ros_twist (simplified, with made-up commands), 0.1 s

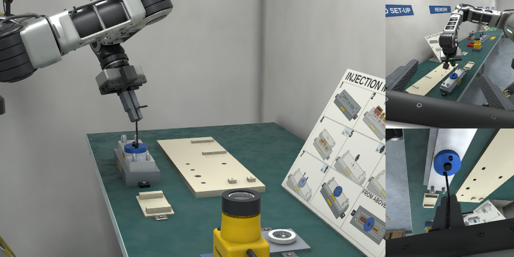R 372 -56 142, 13 -52 -84, 97 24 -1, 4. L 253 288 319, 34 -94 -7, -89 -29 -35, 110. Base. Camera -229 -1406 471, 48 85 -24, 87 -49 0

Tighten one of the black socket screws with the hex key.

right_twist: {linear: {x: 0.000, y: 0.000, z: 0.000}, angular: {x: 0.00, y: 0.00, z: 0.00}}
right_gripper: {position: 0.000}
left_twist: {linear: {x: 0.000, y: 0.000, z: 0.000}, angular: {x: 0.00, y: 0.00, z: 0.00}}
left_gripper: {position: 0.110}
cmd_vel: {linear: {x: 0.000, y: 0.000}, angular: {z: 0.00}}
